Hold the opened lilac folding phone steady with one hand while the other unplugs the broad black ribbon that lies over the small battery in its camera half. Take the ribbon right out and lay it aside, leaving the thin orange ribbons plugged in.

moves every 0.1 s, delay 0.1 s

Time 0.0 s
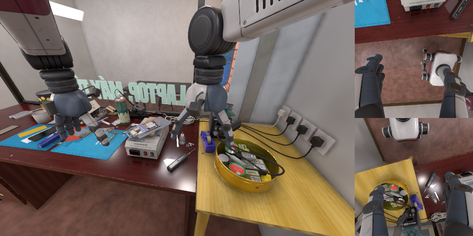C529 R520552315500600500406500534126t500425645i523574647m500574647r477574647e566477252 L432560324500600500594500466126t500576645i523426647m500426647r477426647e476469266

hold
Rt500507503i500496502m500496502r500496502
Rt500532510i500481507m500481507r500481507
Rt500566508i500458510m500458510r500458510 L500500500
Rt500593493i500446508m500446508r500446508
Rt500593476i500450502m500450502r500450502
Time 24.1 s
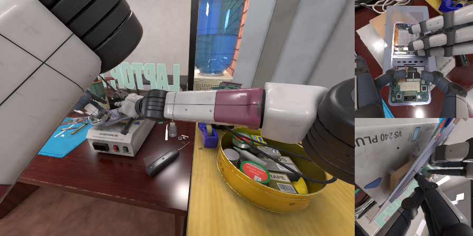C529 R453552357433534566435429471000t500522643i523509655m500536658r477509655e557520274 L437556350548580536560499420027t500523629i523399631m500478630r477397629e477492292

Ri500465484 L500505501
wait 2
Lt500497501i500498498m500504501
hold
Lt500497500
Lt500497500i500498498m500504500
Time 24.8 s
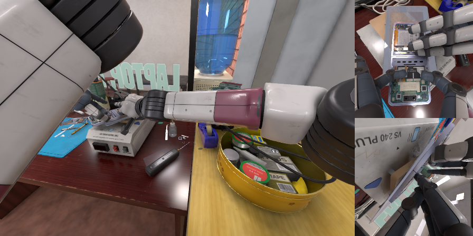C529 R453552357433534566436429471000t500522643i523509655m500536658r477509655e557520274 L437556350548580536560500420025t500522629i523399631m500479630r477397629e477492293

Lt500501500m500501500r500500501
Lt500499499i500499499m500504498r500501502
Ri500466484 Lt500497498i500503502m500508497r500505504
Lt500496498i500506505m500508497r500506505
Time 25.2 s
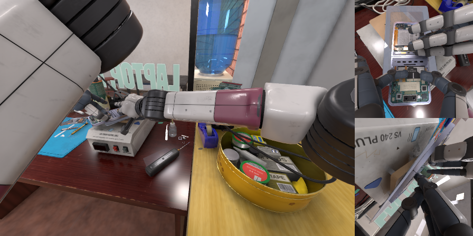C529 R453552357433534566436429471000t500522643i523509655m500536658r477509655e557520274 L437556350548580536560500420022t500521628i523400632m500481630r477397629e477492293

Li500507505r500509507
Li500505504m500508497r500506505
L500505501i500504503r500504503
Li500505503
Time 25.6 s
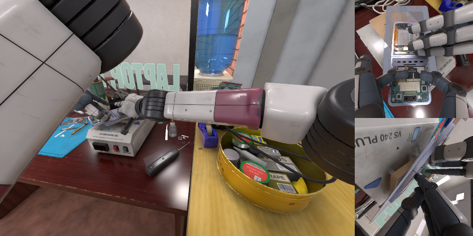C529 R453551357433534566436429471000t500522643i523509655m500536658r477509655e557520274 L437556350548580536560500420022t500521628i523408638m500481629r477410639e477492293

L500506501i500503502r500501501
hold
Li500503501
hold
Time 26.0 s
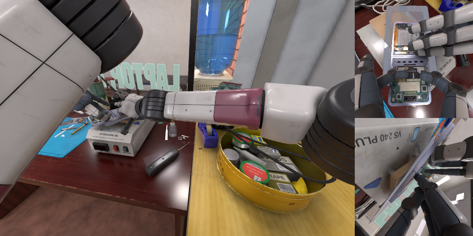C529 R453552357433534566436429471000t500522643i523509655m500536658r477509655e557520274 L437556350548580536560500420022t500521628i523413641m500482629r477412641e477492293

hold
L500503502t500495499i500505502m500510497
Ri500467485 L499504501t500493498i500506503m500513495
L499503501t500493497i500506503
Lt500492497i500504502m500513494
hold
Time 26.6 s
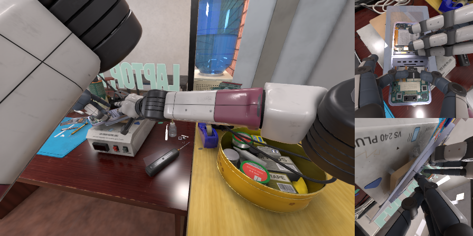C529 R453551357433534566436429471000t500522643i523509655m500536658r477509655e557520274 L437556350548580536560500420021t500521628i523420644m500482630r477412641e477492293

Lm500514493
hold
hold
L500502501
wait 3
L500501501
hold
hold
Lt500495498i500502501m500508497r500500499
L500501501t500496498m500506497
Ri500468486 Li500501500
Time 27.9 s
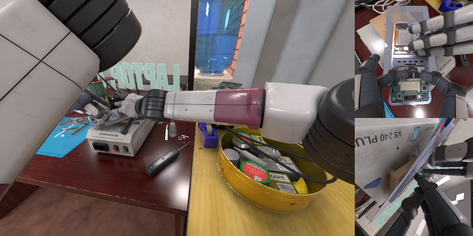C529 R453551356433534566435429471000t500522643i523509655m500536658r477509655e557520274 L437556350548580536560499420021t500521629i523422645m500482630r477412641e477492292

Lr500497498
Li500499499
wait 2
L500500501
hold
Lm500507497
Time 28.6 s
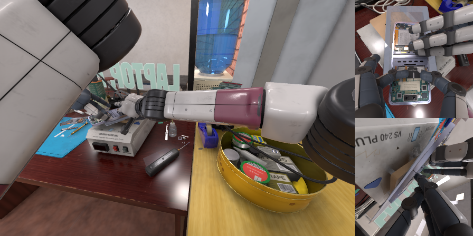C529 R453551356433534566435429471000t500522643i523509655m500536658r477509655e557520274 L437555350548580536560499420021t500521629i523422645m500482631r477415642e477491292

Lt500495498m500509496
Lt500494497m500510495
Lt500493496m500511494
Lt500492497m500508497
L499498501499499501500t500496499i500498499m500504499r500496497
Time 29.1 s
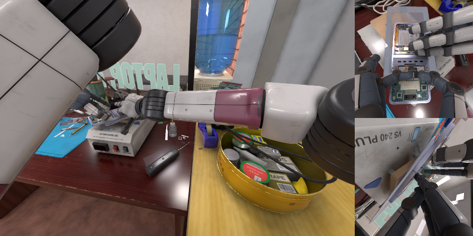C529 R453551357433534566435429471000t500522643i523509655m500536658r477509655e557520274 L437555350548580536560500420007t500516626i523422645m500492626r477415642e477491292

L498492500497498502500t500502501i500490495m500496502r500489492
L496487498495498502500t500508502i500481490m500487504r500483487
L494486496494497502500t500510503i500483490m500485505
L493488496495497502500i500487491
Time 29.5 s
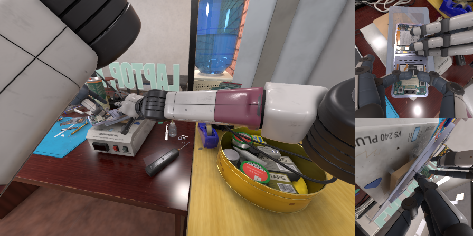C529 R453551357433534566435429471000t500522643i523509655m500536658r477509655e557520274 L435551349546583533562497422013t500517627i523409638m500487628r477406637e477490291

Ri500469486 L495492497497498502500r500493494
L497497499498499501500t500502500
hold
hold
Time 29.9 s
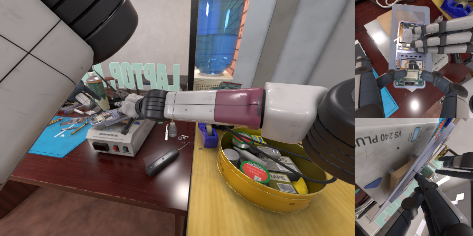C529 R453552357433534566435429471000t500522643i523509655m500536658r477509655e557520274 L433548347543585531565495424026t500523629i523404635m500479631r477398630e477489290

hold
Lt500500501i500495496
Lt500506507m500493506
Lt500522516m500477515
Lt500536517i500496496m500459516
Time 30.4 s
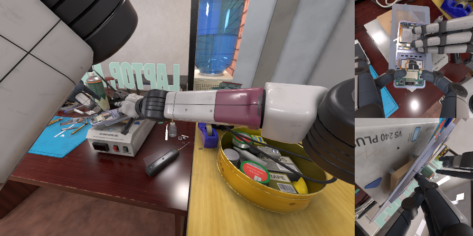C529 R453552357433534566435429471000t500522643i523509655m500536658r477509655e557520274 L433548347543585531565495424032t500526632i523401632m500476634r477397629e477489290

Lt500545510m500455509
Lm500468502
Li500496496m500484499
Rt500512492i500468487m500482499 Lt500510498i500496496
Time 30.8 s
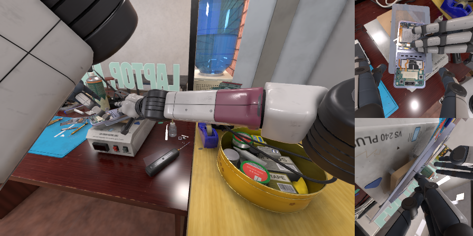C529 R453552357433534566435429471000t500522643i523509655m500536658r477509655e557520274 L433548347543585531565495424123t500569646i523401632m500429647r477397629e477489290

Rm500482498
Lt500497500i500497497m500504500
Rm500484499 Lt500488500m500512500
Rt500510493m500480498 L501502502
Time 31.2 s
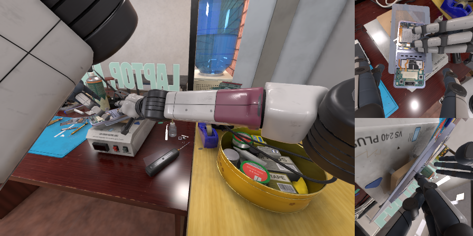C529 R453552357433534566435429471000t500525641i523510656m500535657r477509655e557520274 L433548347543585531565495424126t500573645i523401633m500429647r477397629e477489290

Rm500479499 L502502502t500490499m500510499e503504502
L503503503t500493499m500510499
L503503503t500494500i500496496m500511500
Rt500509493 L503503503t500494500m500512500
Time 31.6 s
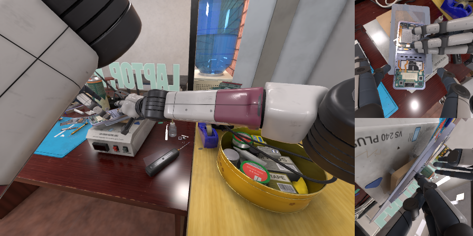C529 R453552357433534566435429471000t500525640i523510656m500536658r477509655e557520274 L434548348543585531565495424100t500561645i523402633m500443647r477397629e478490290

Rm500479499 Lt500494500m500512500
Lt500493500m500512500
Rt500511492i500468486m500480499 Lt500492500m500512500
Lt500491500m500512500
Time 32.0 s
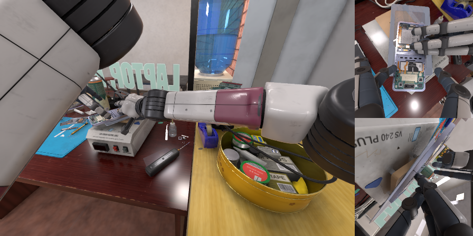C529 R453552357433534566435429471000t500525641i523509656m500536658r477509655e557520274 L435549348543585531565495424080t500554645i523402633m500457647r477397629e478490291

Lt500491500m500512500
Lt500491500m500512500
Rt500510493 Lt500491500m500512500
Lt500491500m500512500
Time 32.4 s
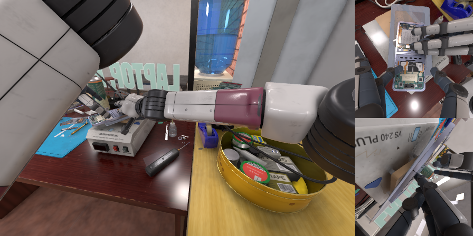C529 R453552357433534566435429471000t500525641i523509656m500536658r477509655e557520274 L435549348543585531565495424057t500545645i523402633m500471647r477397629e478490291

Rm500479499 Lt500489500m500511500
Rm500480499 L501502501t500489500m500505500
Lt500488500m500504500
Rm500479499 L501501502500500501500t500487500
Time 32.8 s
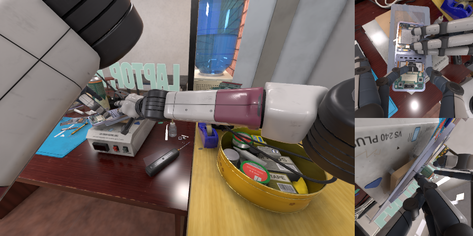C529 R453552357433534566435429471000t500525641i523509656m500537658r477509655e557520274 L435549348543585531565495424035t500534646i523402633m500481647r477397629e478490290

Ri500469486m500480499 L500501502t500487499
Rm500479499 Lt500496498i500496496m500506498r500501500
Rm500480499 Lt500490496i500498498m500516493r500503502
Rm500479499 Lt500498499i500496496m500502499r500500499
